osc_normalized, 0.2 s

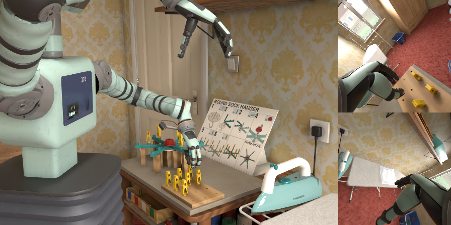R 453 -147 538, 0 0 -100, 100 0 0, 81, tips 13 -10 103, 18 89 104, 3 90 105. L 362 256 139, -1 0 -100, -63 77 1, 22, tips 12 -22 104, 18 -57 106, 3 -57 105. Base. Camera 534 -905 567, -20 96 -20, 98 20 -3

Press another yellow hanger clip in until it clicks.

[0.000, -0.002, 0.000, 0.000, 0.000, 0.000, -1.00, 0.000, 0.000, 0.000, 0.000, 0.000, 0.000, 0.000, 0.000, 0.000, -0.082, -0.183, -0.176, -0.001, 0.001, 0.089, 0.45, 0.000, 0.000, 0.000, 0.000, 0.000, 0.000, 0.000, 0.000, 0.000, 0.000, 0.000, 0.000]
